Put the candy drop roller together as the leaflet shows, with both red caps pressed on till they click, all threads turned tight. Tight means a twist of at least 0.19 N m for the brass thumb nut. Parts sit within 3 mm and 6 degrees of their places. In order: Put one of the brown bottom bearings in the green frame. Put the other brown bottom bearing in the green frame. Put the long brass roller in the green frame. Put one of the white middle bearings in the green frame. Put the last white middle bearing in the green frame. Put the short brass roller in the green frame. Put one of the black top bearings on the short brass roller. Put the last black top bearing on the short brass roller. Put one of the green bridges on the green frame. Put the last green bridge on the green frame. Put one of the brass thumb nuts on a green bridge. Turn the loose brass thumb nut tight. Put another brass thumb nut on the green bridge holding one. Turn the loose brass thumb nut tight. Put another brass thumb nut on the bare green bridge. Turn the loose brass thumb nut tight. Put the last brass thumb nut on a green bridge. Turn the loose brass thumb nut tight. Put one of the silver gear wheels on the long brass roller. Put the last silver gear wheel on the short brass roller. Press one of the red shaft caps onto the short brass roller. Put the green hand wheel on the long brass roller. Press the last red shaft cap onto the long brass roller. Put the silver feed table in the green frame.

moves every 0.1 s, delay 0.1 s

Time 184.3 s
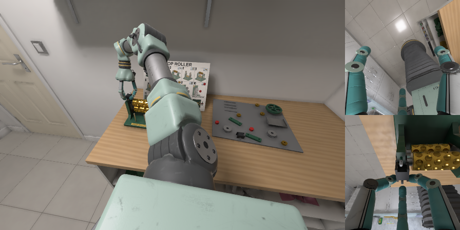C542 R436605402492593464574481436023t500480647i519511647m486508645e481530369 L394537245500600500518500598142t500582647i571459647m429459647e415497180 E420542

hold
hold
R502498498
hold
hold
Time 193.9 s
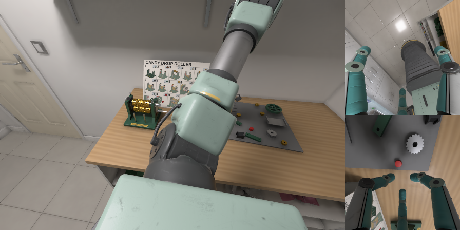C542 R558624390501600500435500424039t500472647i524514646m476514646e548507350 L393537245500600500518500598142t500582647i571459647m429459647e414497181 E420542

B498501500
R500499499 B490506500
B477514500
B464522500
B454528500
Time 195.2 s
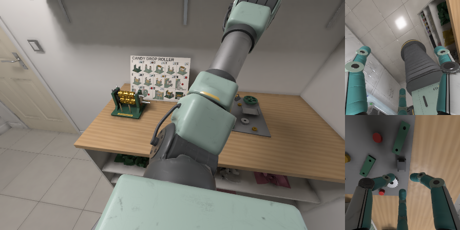C542 R556624391501600500435500424039t500472647i524514646m476514646e546508351 L392537246500600500517500598142t500582647i571459647m429459647e413497183 E420542

hold
hold
hold
hold
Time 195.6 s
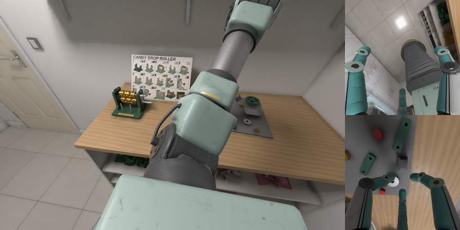C542 R558624389501600500435500424039t500472647i524514646m476514646e548507349 L394537245500600500518500598142t500582647i571459647m429459647e414497180 E420542

hold
hold
hold
hold
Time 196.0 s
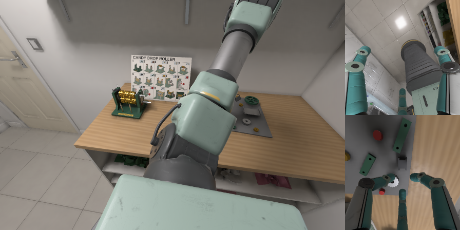C542 R557624390501600500435500424039t500472647i524514646m476514646e548508350 L393537246501600500518500598142t500582647i571459647m429459647e415497181 E420542

hold
hold
hold
hold
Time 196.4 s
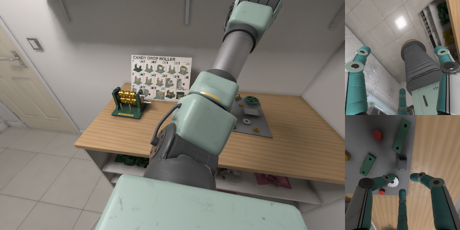C542 R558624390501600500435500424039t500472647i524514646m476514646e548507350 L393537245500600500518500598142t500582647i571459647m429459647e414497181 E420542

hold
hold
R500509499
R500520499
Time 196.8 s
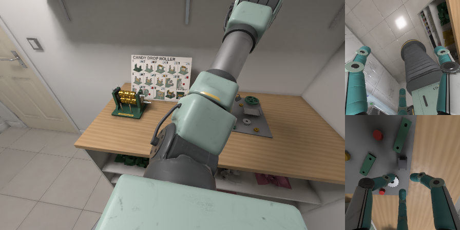C542 R558624390501600500435500424039t500472647i524514646m476514646e548507350 L393537246500600500518500598142t500582647i571459647m429459647e415497181 E420542

R499528499
R500529499
R500527499
R501523499501501500500
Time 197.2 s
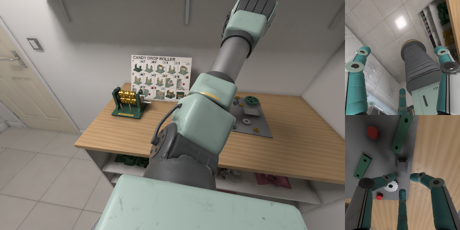C542 R557631390501600500435500424039t500472647i524514646m476514646e548513353 L393537246500600500518500598142t500582647i571459647m429459647e414497181 E420542

R501516499 L501499498
hold
hold
Rt500505500i497498500m503498500
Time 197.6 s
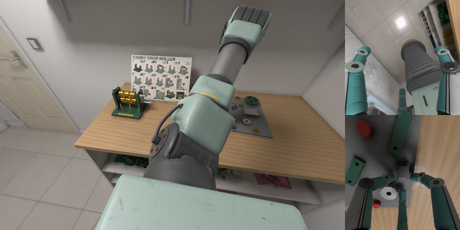C542 R557638390500600500434500425039t500472647i524514646m476514646e549518355 L393537245500600500518500598142t500582647i571459647m429459647e414497181 E420542

Ri496498500m504498500
Rt500505500m504498500
Rt500505500i496498500m504498500
Ri496498500m504498500
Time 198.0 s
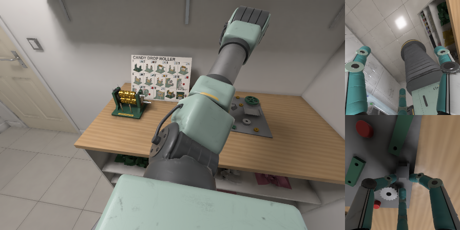C542 R557638390501600500434501425031t500477647i521512646m479512646e549518355 L393537246500600500518500598142t500582647i571459647m429459647e414497181 E420542

Rt500501500i499500500m501499500
Rt500504498i496497498m503498498
Rm503498498
Rt500505498i495496498m504498498
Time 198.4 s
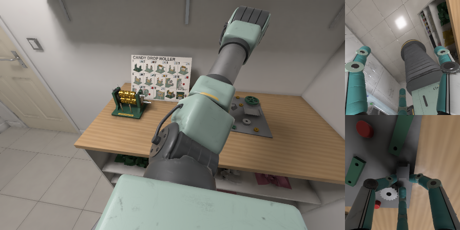C542 R557638390501600500434501424027t500479647i520512647m482510646e548518355 L393537246500600500518500598142t500582647i571459647m429459647e414497181 E420542

Ri495495498
hold
Ri496495498
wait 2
R500494498
R500490498
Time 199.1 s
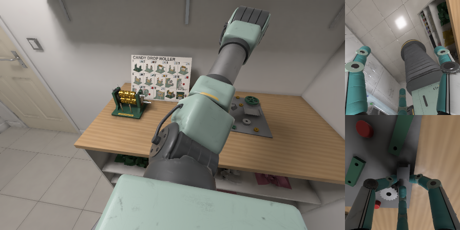C542 R557638390501600500434501424023t500480646i519512646m486508644e548518355 L393537246500600500518500598142t500582647i571459647m429459647e414497181 E420542

R501483499
R501478499
R501469499
R501463499
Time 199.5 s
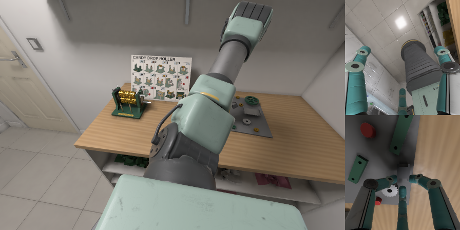C542 R557634390501600500435501424023t500480646i519512646m486508644e548515354 L393537245500600500518500598142t500582647i571459647m429459647e414497181 E420542

R501462499
R500467499
R500478498
R500488499
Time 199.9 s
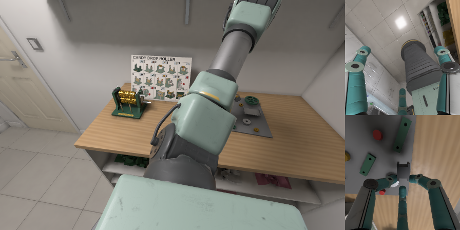C542 R557623390501600500434501425023t500480646i519512646m486508644e547507349 L393537245500600500518500598142t500582647i571459647m429459647e414497181 E420542

hold
hold
Ri497494498
hold
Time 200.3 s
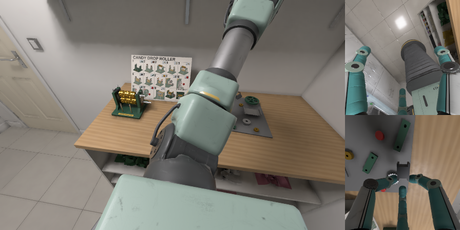C542 R557620390501600500434501424023t500480646i519512646m486508644e547505348 L393537246500600500518500598142t500582647i571459647m429459647e414497181 E420542

hold
hold
R501498498
hold
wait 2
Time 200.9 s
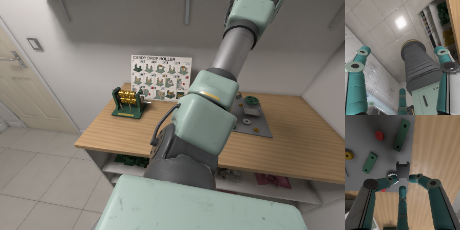C542 R557620390501600500434501424023t500480647i519512646m486508644e547505348 L393537246500600500518500598142t500582647i571459647m429459647e414497181 E420542

R494497500500497500500
R485495502500493500500
R470491506500487500500
R457488510500482500500
R445485512500478500500
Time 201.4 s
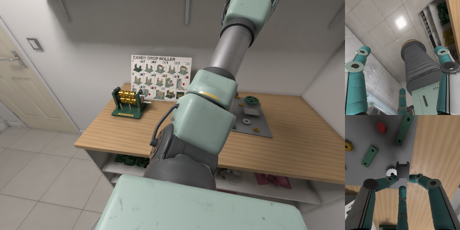C542 R552619391501600500441501419023t500480647i519512646m486508644e544504349 L393537246500600500518500598142t500582647i571459647m429459647e414497181 E420542

R439483514501475500500
R436482514501474500500
R436482514501473500500e472493506
R436482514500473500500
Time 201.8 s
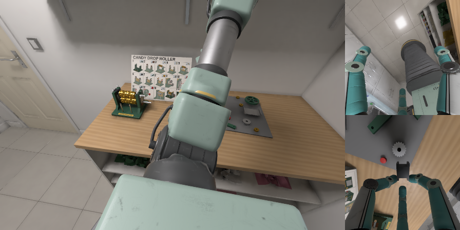C542 R532614396501600501465501406023t500480647i519512646m486508644e535500351 L393537246500600500518500598142t500582647i571459647m429459647e415497181 E420542

R436482515500473500500
R436482515500473500500
R435482515501473500500
R435482514501473500500
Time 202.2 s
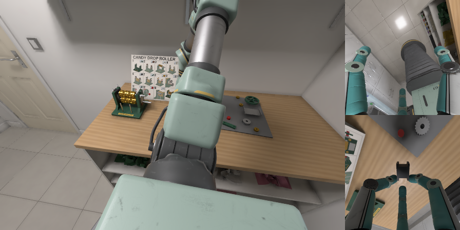C542 R509608401501600501498501400023t500480647i519512646m486508644e524498353 L393537246500600500518500598142t500582647i571459647m429459647e415497181 E420542

R435482515501474500500
R436482515500474500500
R436482515500474500500
R436482514500473500500
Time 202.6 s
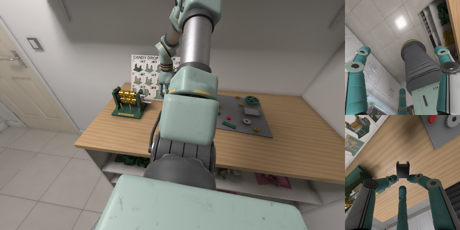C542 R490603406502600502524502403023t500480647i519512646m486508644e517499355 L394537245500600500518500598142t500582647i571459647m429459647e415497181 E420542

R435482514501473500500
R435481514501473500500
R435482514501473500500
R437483514501472499500
